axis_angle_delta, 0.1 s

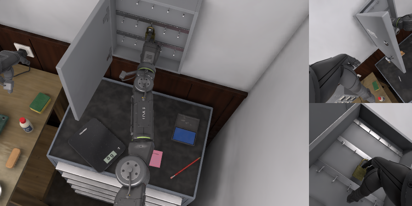R 863 -81 419, 79 15 -60, 60 -2 80, 54, tips 13 -5 105, 13 87 104, 5 36 63, -8 34 56, -18 32 50. L 524 221 575, 0 0 -100, -100 0 0, 81, tips 13 10 103, 18 -89 104, 3 -89 105, -11 -90 102, -24 -88 86. Camera 170 -210 1351, 45 4 -89, 26 -96 9

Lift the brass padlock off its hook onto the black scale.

right position: 0.0 0.0 -0.2; rotation: 0.31 0.95 -0.09 0.2; gripper: 3.2; thumb: 0.0 0.8 0.2; index: 0.0 -1.3 0.3; middle: 0.0 0.0 -0.2; ring: 0.0 0.0 -0.3; little: 0.0 0.0 -0.1
left position: 0.1 0.0 0.0; rotation: 0.48 -0.88 0.04 0.1
